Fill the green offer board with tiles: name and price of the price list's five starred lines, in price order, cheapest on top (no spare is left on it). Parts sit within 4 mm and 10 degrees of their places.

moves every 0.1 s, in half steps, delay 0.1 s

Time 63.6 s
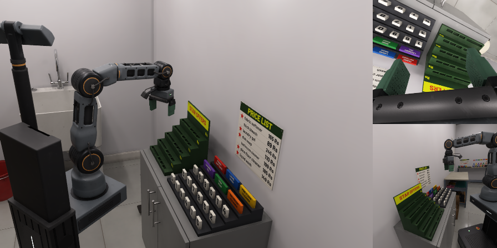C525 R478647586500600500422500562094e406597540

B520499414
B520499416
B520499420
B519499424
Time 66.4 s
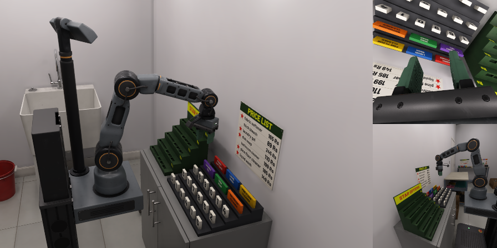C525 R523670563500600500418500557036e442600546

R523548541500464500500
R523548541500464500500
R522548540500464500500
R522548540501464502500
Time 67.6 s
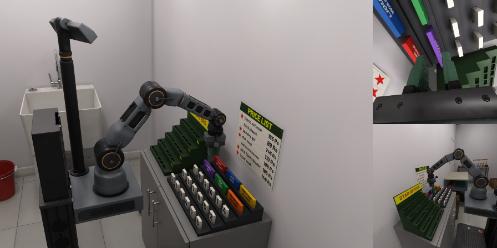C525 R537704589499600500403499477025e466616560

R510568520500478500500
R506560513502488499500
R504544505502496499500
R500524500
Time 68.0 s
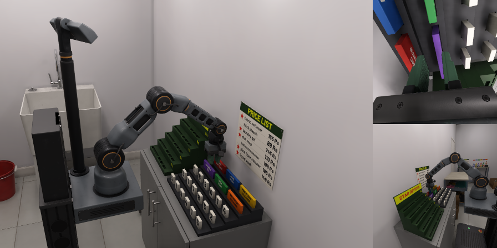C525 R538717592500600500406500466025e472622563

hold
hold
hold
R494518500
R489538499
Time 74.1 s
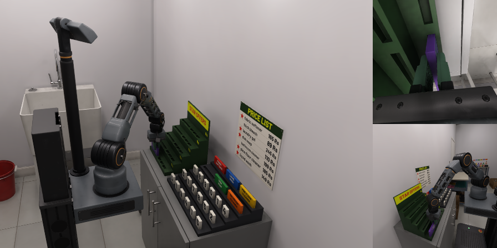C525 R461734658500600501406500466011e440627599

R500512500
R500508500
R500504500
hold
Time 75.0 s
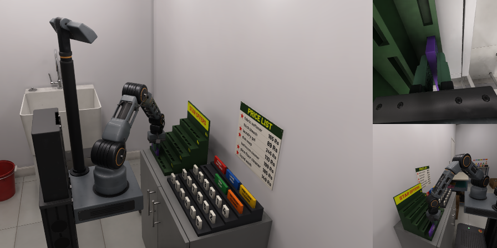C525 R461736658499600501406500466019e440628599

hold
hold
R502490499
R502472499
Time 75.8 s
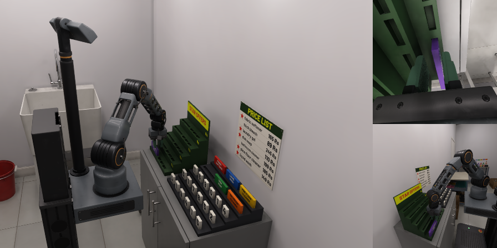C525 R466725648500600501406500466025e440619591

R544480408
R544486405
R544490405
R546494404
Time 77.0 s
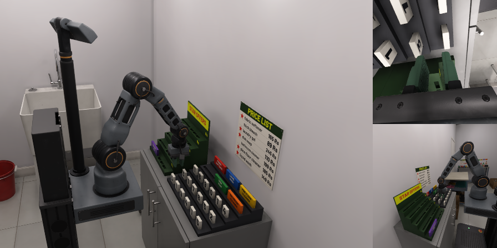C525 R497720585499600501406500466025e449605559

R547496405
R547496405
R547496402
R547496402
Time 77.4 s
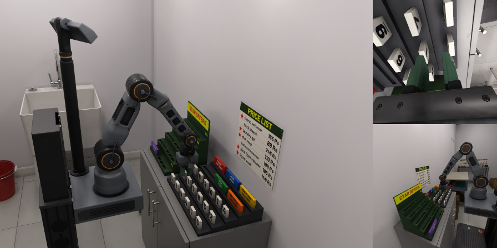C525 R505719567499600501406500466025e452605550

R547496405
R549496404
R549498404
R547500402
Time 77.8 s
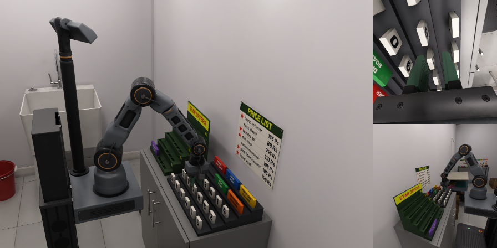C525 R517718543499600501406500466025e457607543

R547502402
R549504404
R546514407
R542524412
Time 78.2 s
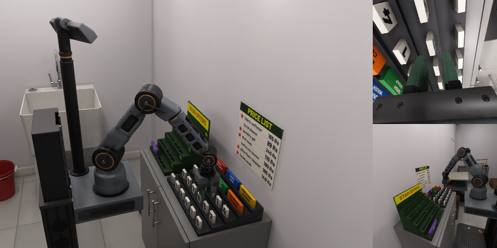C525 R526720525499600501406500466025e465611534

R534532433
R521538463
R509530486
R503514497
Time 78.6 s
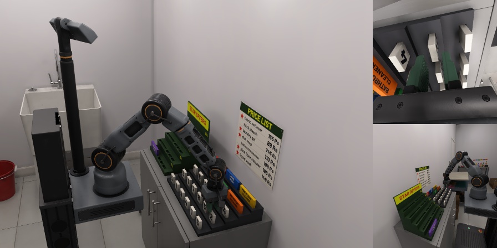C525 R531727516499600500406500466025e471618529

hold
hold
R500514500
R502526499
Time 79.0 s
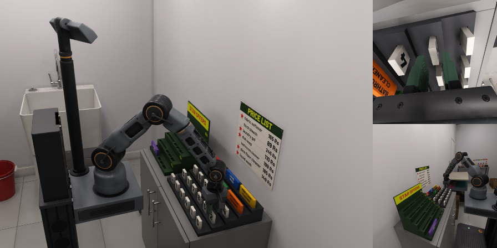C525 R531728515500600500406500466025e472618529

R502532499
R500526500
R500516500
hold
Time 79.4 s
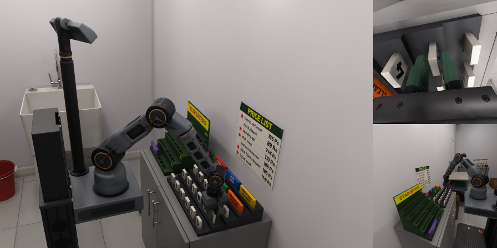C525 R531734515500600500406500466025e475621528

hold
R500500500502500499475
hold
hold
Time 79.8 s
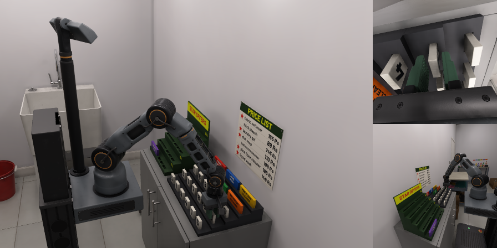C525 R531734515500600501406500466025e475621528

hold
hold
hold
hold
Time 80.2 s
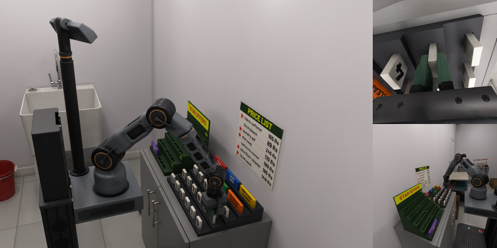C525 R531734515500600501406500466011e475621528

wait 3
R500480500
R498456501
R492432512
R487420528
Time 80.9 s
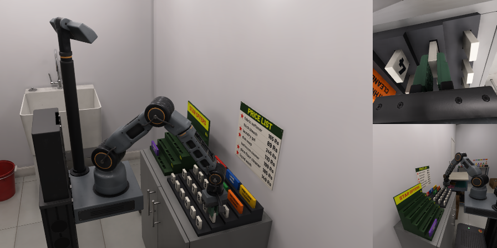C525 R531728516500600501406501466011e470616529

R477424550
R466440570
R456460587
R454478593
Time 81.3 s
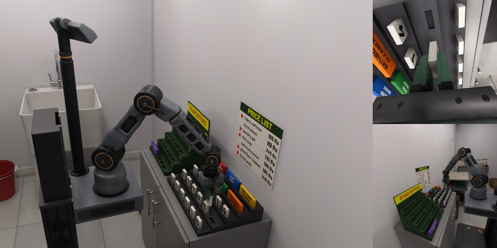C525 R523712530501600500406501466011e458607537

R453494598
R453504598
R454508596
R453510598
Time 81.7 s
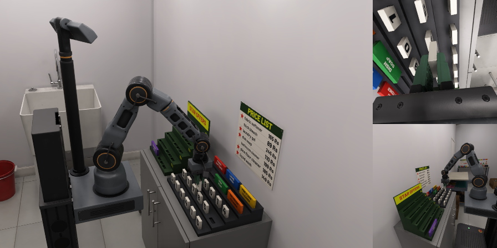C525 R513711551501600500406501466011e450603544

R453512598
R453512598
R453512598
R453512598
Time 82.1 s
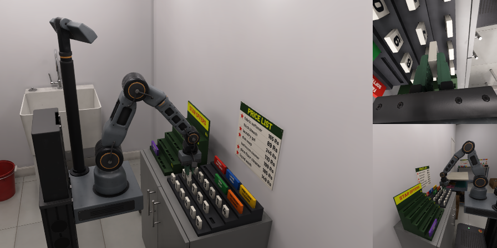C525 R503713570500600500406501466011e446602551

R453514598
R454512599
R453512600
R454512599
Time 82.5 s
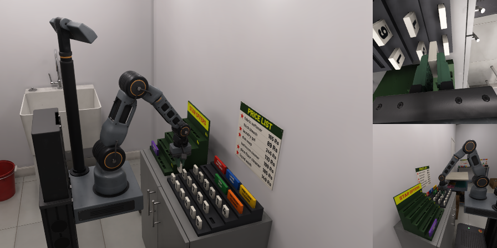C525 R493716591500600500406501466011e444603559

R453512598
R454512599
R454512599
R454514599
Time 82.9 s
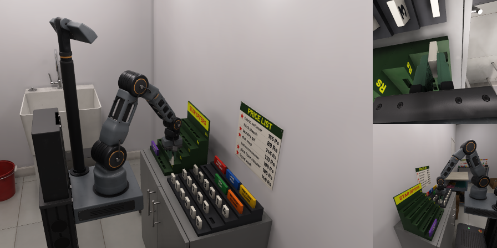C525 R482718612500600500406501466011e443606569

R453518598
R454524596
R457534591
R462542581
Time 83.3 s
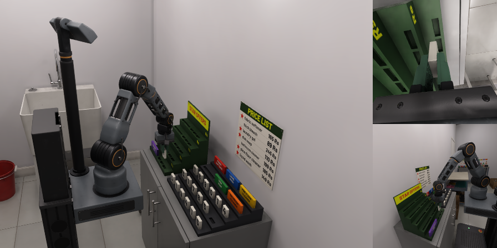C525 R470723635500600500406500466011e442613582

R475544554
R488538526
R497524508
hold
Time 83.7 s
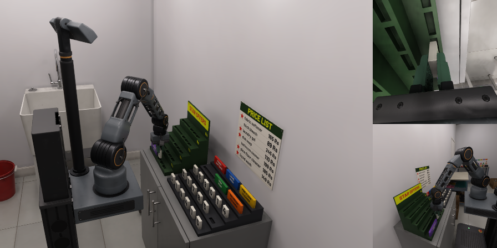C525 R467731642500600501406500466011e442618589

R500502500
hold
hold
R500504500
R502508499
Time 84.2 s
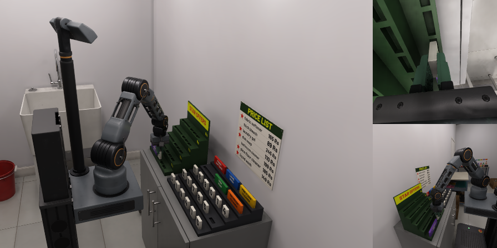C525 R467731642500600501406500466011e442618590

R502510499
R500510500
R500510500
R500510500
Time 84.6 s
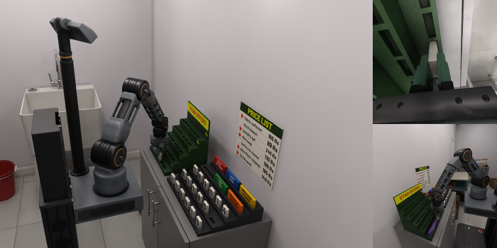C525 R467734642500600501406500466011e443620591

R500512500
R500512500
hold
hold
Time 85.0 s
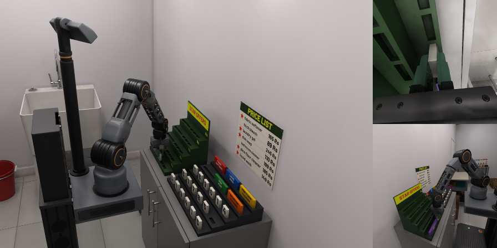C525 R467736642500600501406500466011e443621592

R500500500498500501514
hold
R500500500500500500500
hold
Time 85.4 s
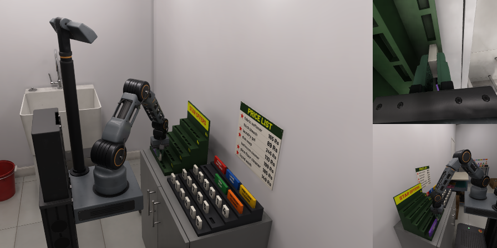C525 R467736642500600501406500466011e443621592

hold
hold
hold
hold
hold
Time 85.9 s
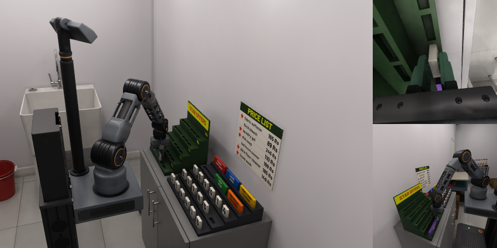C525 R467736642500600501406500466025e443621592

hold
R500496500
R500482500
R503464495
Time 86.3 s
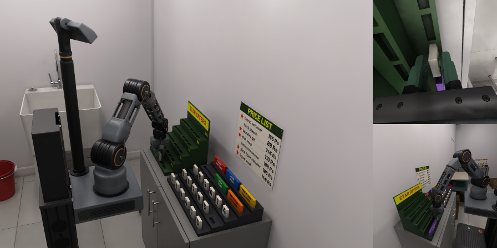C525 R467734642500600501406500466025e443620591

R509452474
R517450450
R526462427
R533476410
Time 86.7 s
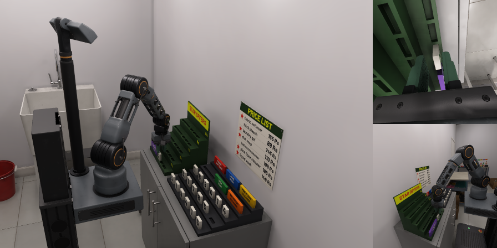C525 R470725632500600501406500466025e442612581

R536486404
R536494404
R534498403
R536498402
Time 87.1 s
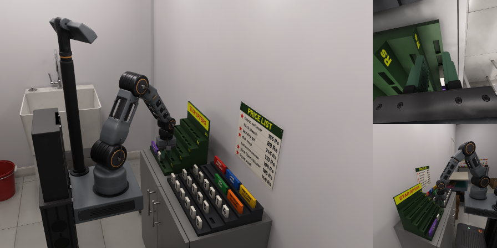C525 R478722612500600501406500466025e444607570

R536498402
R536498404
R536498404
R536498402
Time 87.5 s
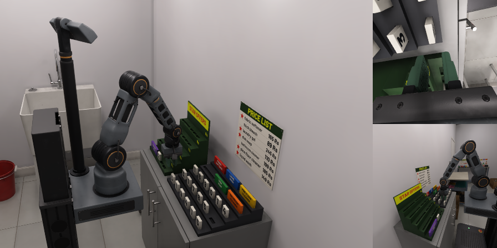C525 R486722590500600501406500466025e445604560

R536498402
R536500402
R537500403
R536500402
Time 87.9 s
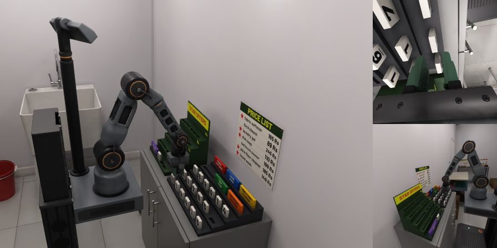C525 R494721569500600501406500466025e447603551

R536502402
R536508404
R535524410
R530536423
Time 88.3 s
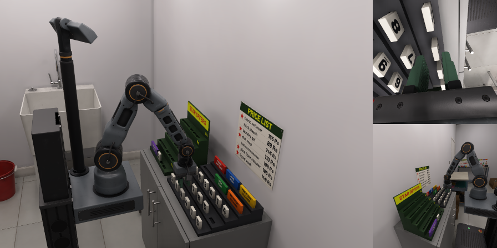C525 R503725547500600501406500466025e453604544

R519540452
R508536479
R503524495
hold
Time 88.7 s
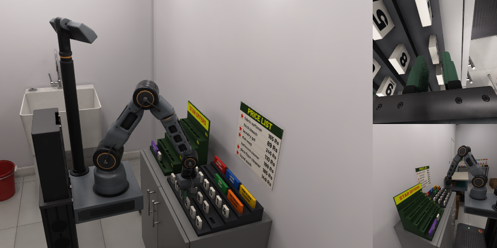C525 R505731542500600501406500466025e460608541

hold
hold
R500512500
R500524500
R502530499
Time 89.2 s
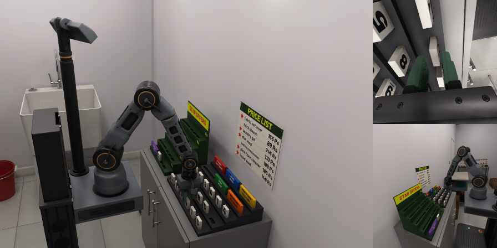C525 R505734542500600500406500466025e462610541

R500526500
R499514498
hold
R500500500
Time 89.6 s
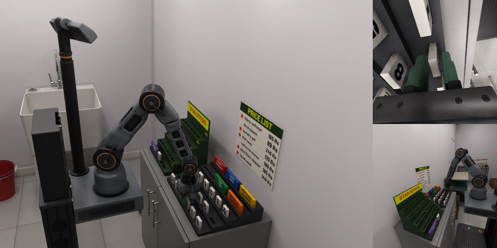C525 R505737542500600500406500466025e465612541

R500500500500500500475
hold
R500500500
hold
hold
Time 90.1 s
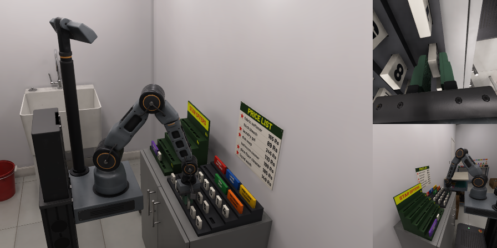C525 R505737542500600500406500466012e465612541

hold
hold
hold
R500480500
R500458503
